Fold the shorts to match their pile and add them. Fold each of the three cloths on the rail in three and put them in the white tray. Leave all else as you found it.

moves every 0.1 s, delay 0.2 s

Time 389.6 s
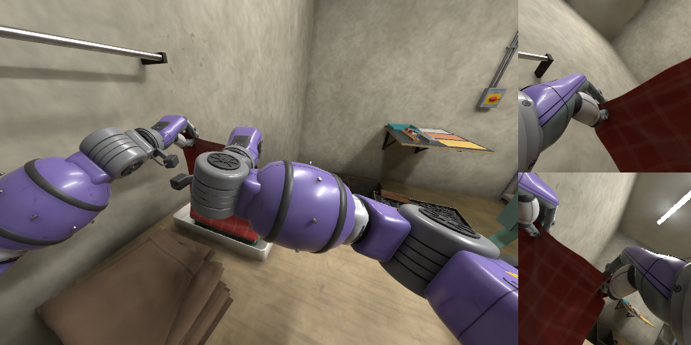C526 R494539355514562577511422561000t514548621i525550625m504555626r488547622e557549292 L453536375514562577489578439000t514450620i522445625m503446626r487452622e397561275 E507526

R506512512498500500500 L504512512498500500500
R506512512 L505512512498500500500
R506511512499501500500 L505511512
R506510512498501500500e503501499 L505511512499501501500
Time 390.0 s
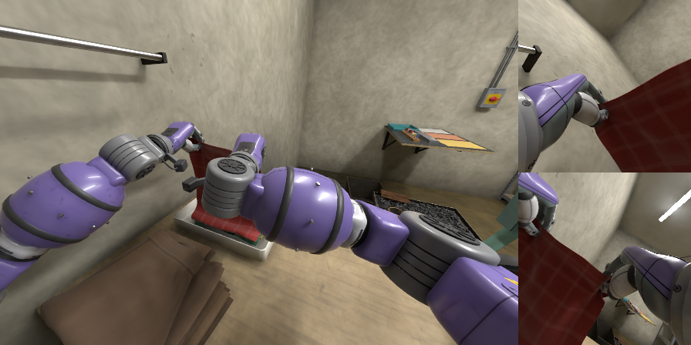C526 R496544360514564576512423563000t514548621i525550625m504555626r488547622e559552291 L455542379514564575488577437000t514450620i522445625m503446626r487452622e400563277 E507526

R506510512e504501499 L505511512498501501500
R507509513498500501500e504502499 L505510512
R507510513498501501500e502503499 L505511512498501500500
R506509512e502502499 L504510511
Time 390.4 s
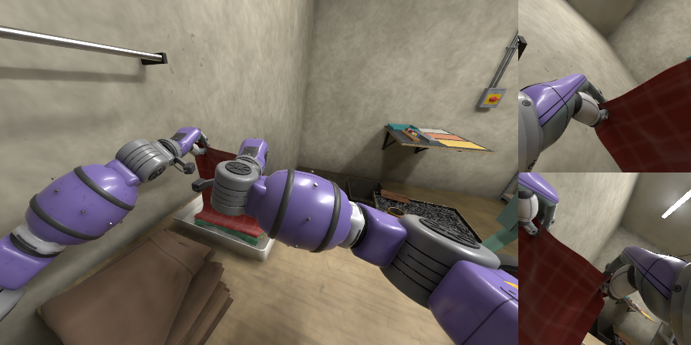C526 R498549365515566574512424564000t514548621i525550625m504555626r488547622e559553291 L457546384514566574487575435000t514450620i522445625m503446626r487452622e404564280 E507526

R506509511499500500500 L504509510499500500500
R506508510498500500500 L504508509499500500500
R504505507 L503505507
R502502504 L501503503499500501500
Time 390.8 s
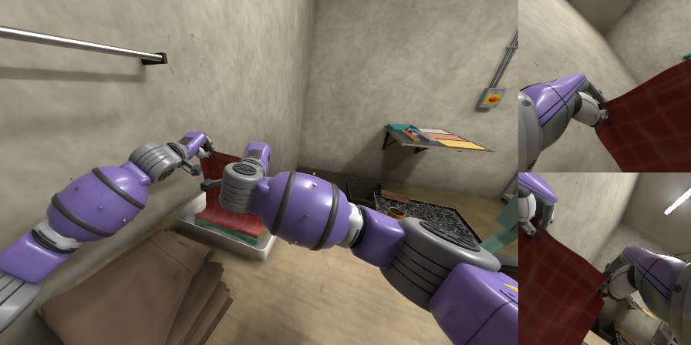C526 R501553370515567573513426566000t514548621i525550625m504555626r488547622e560554290 L459551389515567572487574434000t514450620i522445625m503446626r487452622e407565282 E507526

hold
L499500500500500500500
hold
hold
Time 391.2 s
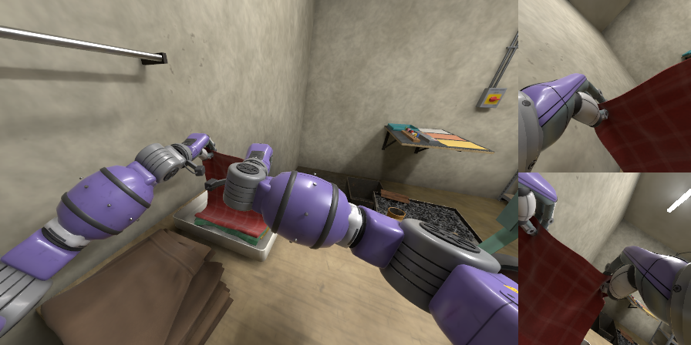C526 R502554372515568572514427567000t514548621i525550625m504555626r488547622e560554290 L460552390515568571486573433000t514450620i522445625m503446626r487452622e409565283 E507526

hold
hold
hold
R501502502 L501502503
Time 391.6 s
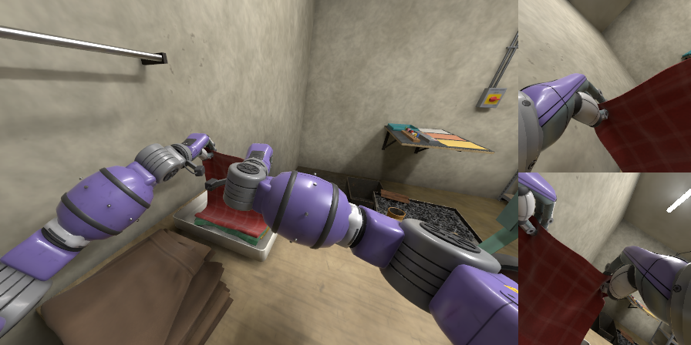C526 R502554372515568572514427567000t514548621i525550625m504555626r488547622e560554290 L460552391515568572486573433000t514450620i522445625m503446626r487452622e408566283 E507526

R503504505 L502504505499500500500
R504507508499501500500 L503507508
R505508510498501501500 L504508510499501501500
R506509512 L505509512498501501500
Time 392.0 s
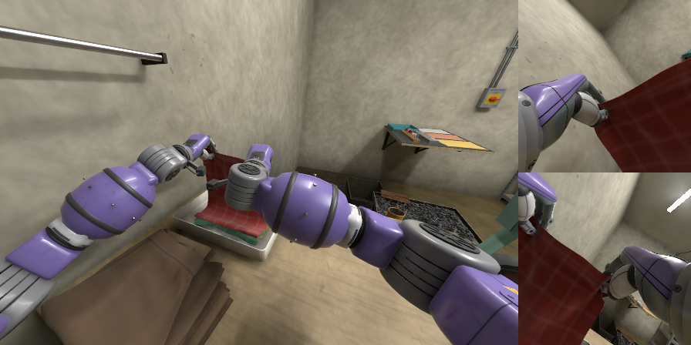C526 R502555373515568572514427567000t514548621i525550625m504555626r488547622e560554290 L461553392515569571486573433000t514450620i522445625m503446626r487452622e409566284 E507526

R507510513498500500500 L505509513
R507510513498501500500 L506510513498500500500
R506510513 L505510513
R506510513499500501500 L505510512499501500500
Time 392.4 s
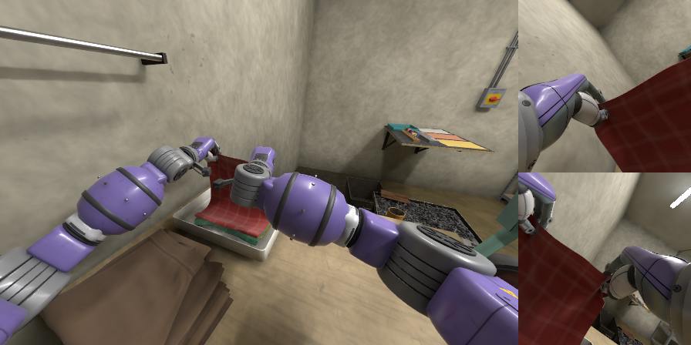C526 R505559378515570569515429569000t514548621i525550625m504555626r488547622e559555290 L463558397515570569485571431000t514450620i522445625m503446626r487452622e413565286 E507526

R507510514498500500500 L505510513499501500500
R507509515498501500500e497497501 L506509514498501500500
R507508515e496496502 L506508515
R508508516499501500500 L507508516499500501500
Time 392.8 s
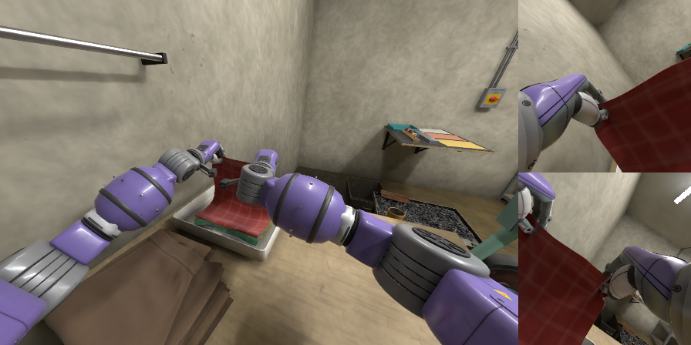C526 R507563384515572568516431570000t514548621i525550625m504555626r488547622e558556290 L465562402516572568484570430000t514450620i522445625m503446626r487452622e418565289 E507526

R508508517 L507509516499500501500
R508508516498500501500 L506509514
R506508513 L504509512499501500500
R504509507499501501500 L502509507498501500500
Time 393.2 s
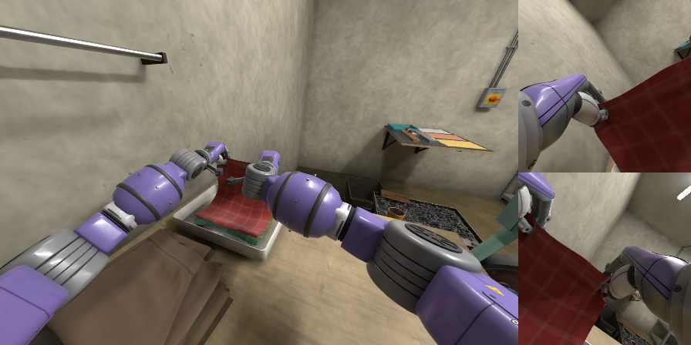C526 R510567391516573566517432571000t514548621i525550625m504555626r488547622e555555291 L468566409515573566483568429000t514450620i522445625m503446626r487452622e424563293 E507526

R502510502499501500500 L501510502
R499510498498501500500 L499510497498500501500
R498510494498500500500 L497511494
R496511491498500501500 L495510491498501501500
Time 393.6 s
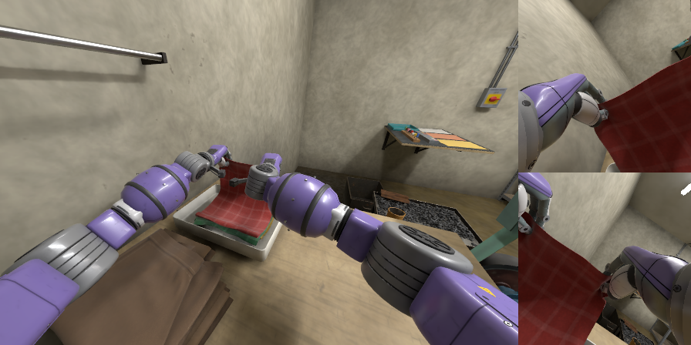C526 R511571393516575565518434573000t514548621i525550625m504555626r488547622e553556291 L469570411516575564482566427000t514450620i522445625m503446626r487452622e427562295 E507526

R495511489498500501500 L494511489498501500500
R494512487498501501500 L494511488498501500500
R495511487498501500500 L494512487498500501500e485504491
R495511486497501500500e503504498 L493511486498500501500e485504491
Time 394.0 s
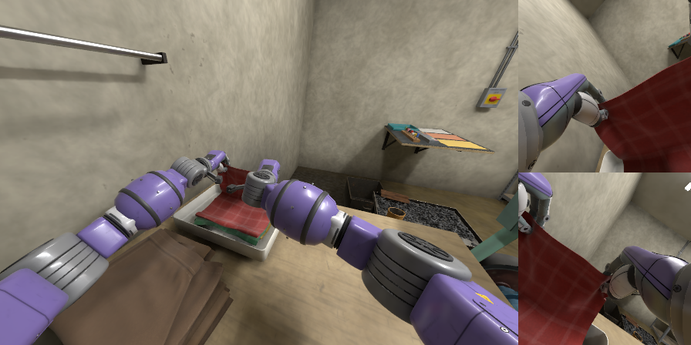C526 R509575389515577562519436574000t514548621i525550625m504555626r488547622e554558290 L467574407516577562481564426000t514450620i522445625m503446626r487452622e424565293 E507526

R494512486e503504498 L493512485497501500500
R493512486498500500500 L493512485497501500500
R494512487498500501500 L494512487
R495511487498500501500 L494512488498500501500
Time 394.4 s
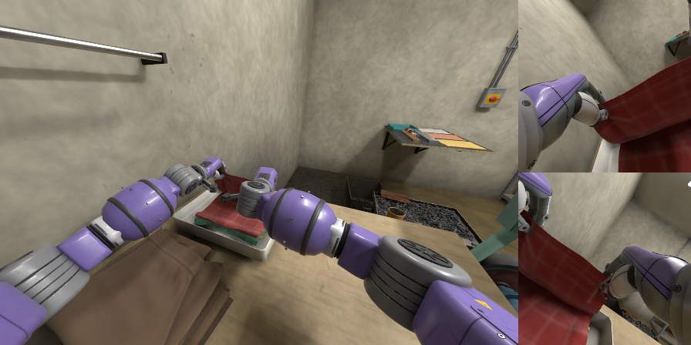C526 R507580383516579560520438576000t514548621i525550625m504555626r488547622e555561289 L465579401516579560480562424000t514450620i522445625m503446626r487452622e418567289 E507526

R495511488498501500500 L494512489
R495511489498501500500 L494512489498501500500
R495512489 L495513489498501500500
R495512489498500500500 L495513490
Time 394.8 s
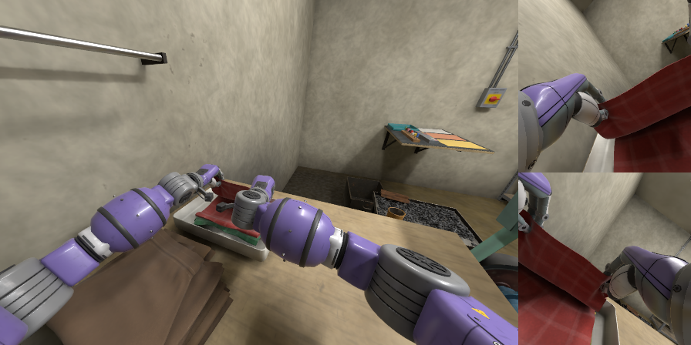C526 R504585377515580558521440578000t514548621i525550625m504555626r488547622e555564288 L462584396515580558479560423000t514450620i522445625m503446626r487452622e414570285 E507526

R495512489 L495512490498500500500
R495512489498501501500 L494512490
R495512489 L495511489499501501500i497518493
R495510489 L495511489498501501500
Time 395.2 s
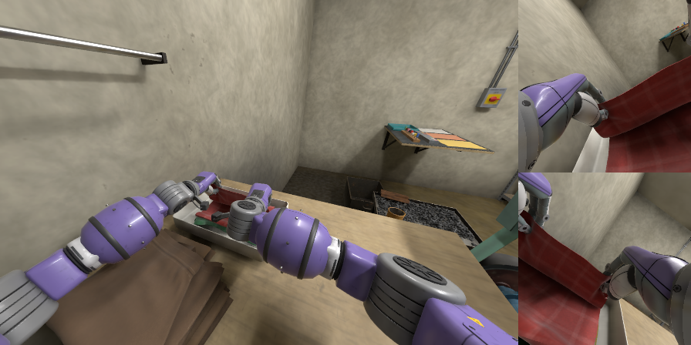C526 R502590373515582556521442579000t514548621i525550625m504555626r488547622e555568287 L460590391515582556479558421000t514450620i522445625m503446626r487452622e410572281 E507526

R495510488499500500500e500504498 L494510489i499518492
R496509488e500503499 L494511489t507481491i503519492
R496507489 L494509489t507481490r500501500
R498506491 L495506491
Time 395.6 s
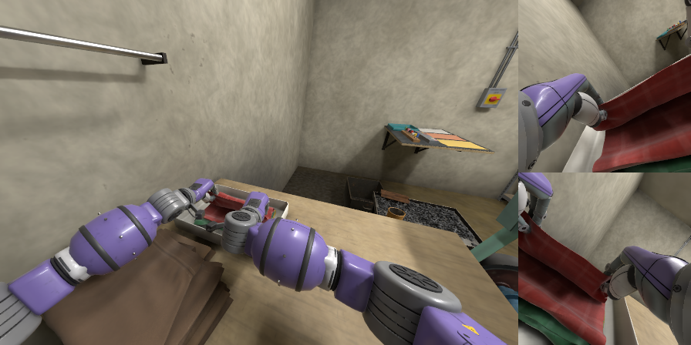C526 R500595368515583554522444579000t514548621i525550625m504555627r488547622e554571285 L458595386515583554477556420000t511451620i516444625m503445627r487452622e407573277 E507526

R498504493499500500500 L495504494m502514493
L497502497
R500501499
hold
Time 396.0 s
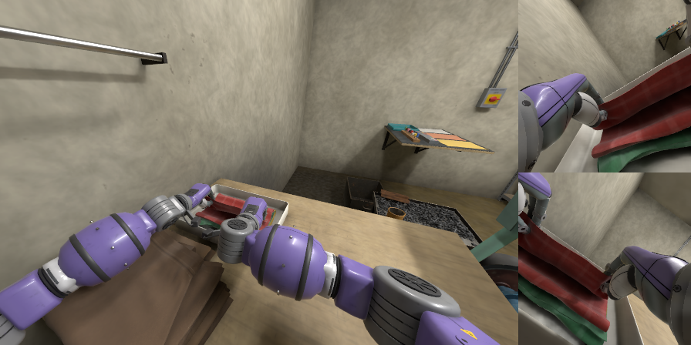C526 R498597364515583554522444580000t514548621i525550625m504555627r488547622e554572285 L457597383515583554477556420000t511451620i517444626m502444627r487453622e404575274 E507526

hold
R498500493499501500500 L496500494499500501500
R496500486498501500500t505519490 L493500488498500501500t507481491m503513493
R497499489499500500500t503509495i496493496m500495496r499506501 L494499491t506492496i503511495m502506495r500493501
R500498496t502488502i497509500m500509499r499517502 L497498497t504513502i502496499m501491499r499484501
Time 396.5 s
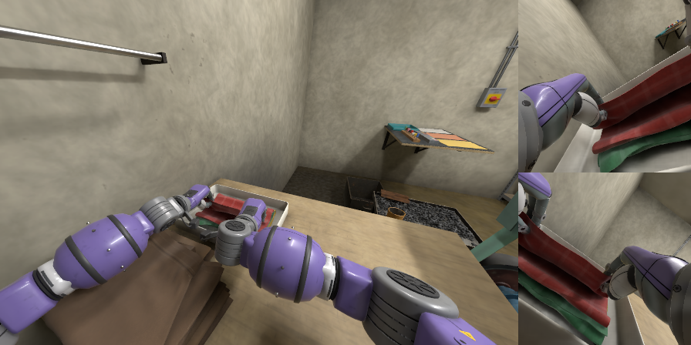C526 R497597362515584553523445580000t514548621i525550625m504555627r488547622e553573284 L456597380515584553477555420000t511451620i517444626m502445627r487453622e403575273 E507526

R501498500t501474504i498519501m500512499r499521501 L498498500t503527504i503484500m500487499r499479500
R501497500t502470504i499518500m500517499r500521500 L499497500t503530505i501483500m501483499r500479500
R500496499i498516500m500512500r501511499 L500496499i501486500r501488499
R500496498t500492500i499508500r501506499 L500496499t500508500i500495500r501494499
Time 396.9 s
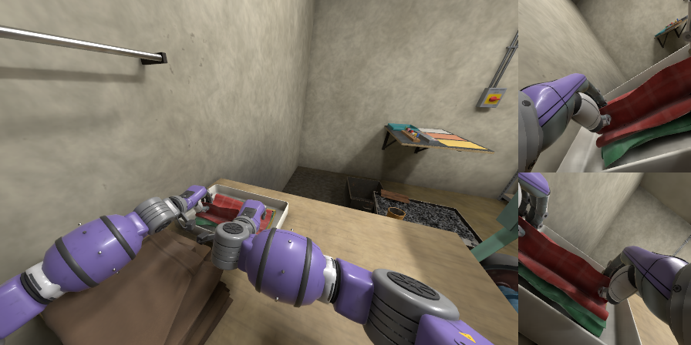C526 R497597360515584553523445581016t515532623i522563625m504564625r486565623e554573284 L454597379514584552477554419018t515468623i520435625m504435626r486435622e401574271 E507526

R500496498t500499500i499503500 L499496498t500501500m500499500
R500496497 L498496497
R501496495 L497496497
R501495493 L496496496
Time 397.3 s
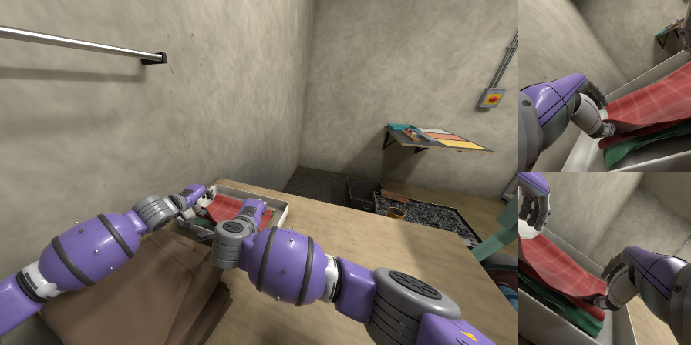C526 R497595359515584553523445581039t515519624i521573625m504574625r487574622e554573284 L454595378515584552477554419039t515480624i521426625m504426625r487426621e400573271 E507526

R501494493 L496495495
R500492493 L496492494
R500489493e503494503 L496488495
R500485494e502491504 L496485495
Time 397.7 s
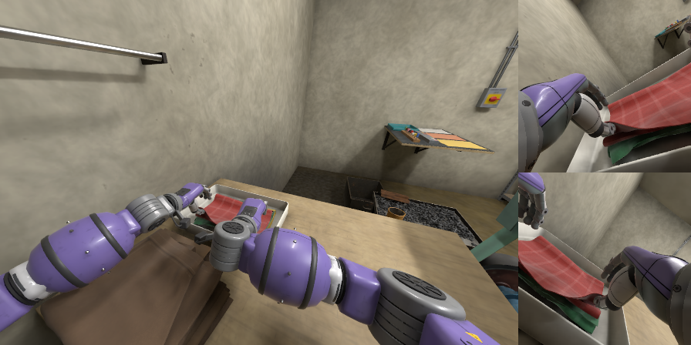C526 R497593356515584553523445581038t515520624i521573625m504574625r487574622e555573284 L453593376515584552477554419038t515480625i521427625m504427625r487426621e398572269 E507526

R499481494 L497481495
R498479495 L498478496
R498479497 L499479497
R499483498 L499483498
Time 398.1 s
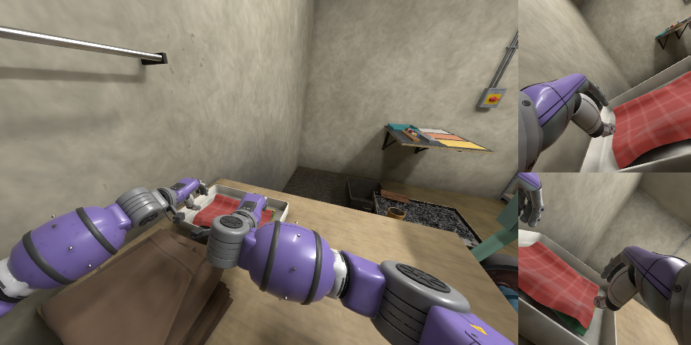C526 R497586354515584553523445581038t515520624i521573625m504574625r487574622e556570285 L451586374515584552477554419038t515480625i521427625m504427625r487426621e396569268 E507526

R499490499 L499490499
hold
hold
hold
